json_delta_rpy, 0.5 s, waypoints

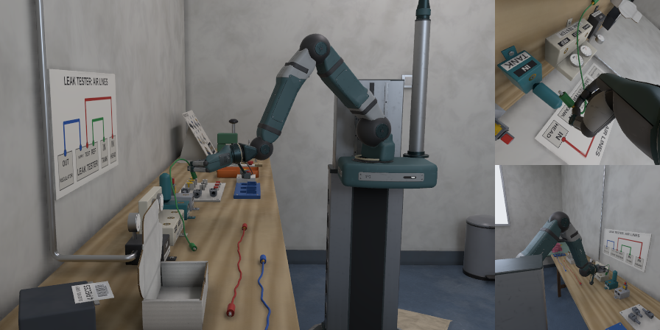R 263 -595 165, -27 -95 -14, 96 -26 -8, 0, tips 17 38 107, 19 51 108, 6 45 63. Base. Camera 1827 -282 414, -98 -8 -15, -8 100 0

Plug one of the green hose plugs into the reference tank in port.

{"arm": {"position": {"x": 2.8, "y": -22.3, "z": -9.6}, "rotation": {"roll": -4.0, "pitch": -3.2, "yaw": -0.7}, "thumb": {"thumb_x": 2.0, "thumb_y": 6.0, "thumb_z": -3.0}, "index": {"index_x": 1.0, "index_y": -5.0, "index_z": -3.0}, "middle": {"middle_x": 0.0, "middle_y": -0.2, "middle_z": -0.2}}}
